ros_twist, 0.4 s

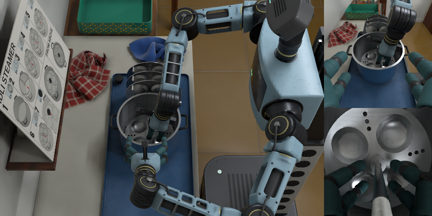R 456 34 68, 21 -6 -98, -17 -98 2, 35, tips 18 -25 131, 19 25 131, -19 24 131, -19 -24 131. L 476 220 290, 0 -90 -44, -100 0 0, 90, tips 19 53 131, 19 -53 131, -19 -53 131, -19 53 131. Base. Camera 435 930 1503, 0 -57 -82, -100 0 0

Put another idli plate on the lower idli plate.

right_twist: {linear: {x: -0.001, y: 0.001, z: 0.160}, angular: {x: 0.00, y: 0.00, z: 0.00}}
right_gripper: {position: 0.037}
right_thumb: {thumb_x: 0.000, thumb_y: 0.000, thumb_z: 0.000}
right_index: {index_x: 0.000, index_y: 0.000, index_z: 0.000}
right_middle: {middle_x: 0.000, middle_y: 0.000, middle_z: 0.000}
right_ring: {ring_x: 0.000, ring_y: -0.002, ring_z: 0.001}
left_twist: {linear: {x: 0.000, y: 0.000, z: 0.000}, angular: {x: 0.00, y: 0.00, z: 0.00}}
left_gripper: {position: 0.090}
left_thumb: {thumb_x: 0.000, thumb_y: 0.000, thumb_z: 0.000}
left_index: {index_x: 0.000, index_y: 0.000, index_z: 0.000}
left_middle: {middle_x: 0.000, middle_y: 0.000, middle_z: 0.000}
left_ring: {ring_x: 0.000, ring_y: 0.000, ring_z: 0.000}
cmd_vel: {linear: {x: 0.000, y: 0.000}, angular: {z: 0.000}}
